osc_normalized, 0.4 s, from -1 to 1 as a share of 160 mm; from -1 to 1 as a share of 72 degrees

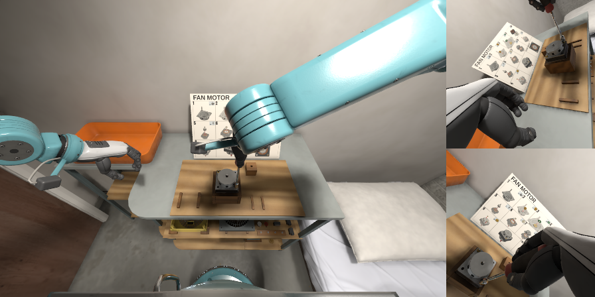R 397 -46 264, -2 -4 -100, 100 -8 -2, 17, tips 15 29 124, 24 62 125, 6 61 124. L 398 287 202, -1 -1 -100, -76 65 0, 31, tips 15 -24 124, 24 -70 125, 6 -70 125. Base. Head 0 47. Camera 143 0 576, 68 0 -73, 0 -100 0

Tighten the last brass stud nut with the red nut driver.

[-0.001, 0.003, 0.003, -0.001, -0.004, 0.311, 0.95, 0.000, 0.000, 0.000, 0.000, 0.000, 0.000, 0.000, 0.000, 0.000, 0.000, 0.000, 0.000, 0.000, 0.000, 0.000, 0.36, 0.000, 0.000, 0.000, 0.000, 0.000, 0.000, 0.000, 0.000, 0.000, 0.000, 0.000, 0.000, 0.000, 0.000]
